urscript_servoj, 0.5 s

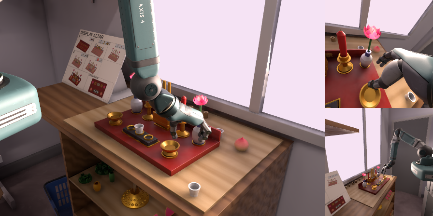R joints 38 48 125 -36 31, 468 -278 90, 31 16 -94, 46 -89 0, 60, tips 15 10 124, 23 86 126, 6 85 125. Torso joints 828. Base. Camera -196 -553 509, 80 43 -42, 48 -88 1
servoj([0.6594, 0.8461, 2.1904, -0.6207, 0.5495])
rq_move(94)
set_thumb([0.015, 0.010, 0.124])
set_index([0.023, 0.086, 0.126])
set_middle([0.006, 0.085, 0.125])
set_torso([0.828])
set_base([0.000, 0.000, 0.0000])

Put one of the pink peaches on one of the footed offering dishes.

servoj([0.7110, 0.9803, 1.7006, -0.1651, 0.3696])
set_thumb([0.015, 0.009, 0.124])
set_index([0.023, 0.085, 0.126])
set_middle([0.006, 0.084, 0.125])
set_base([0.000, 0.000, 0.0002])
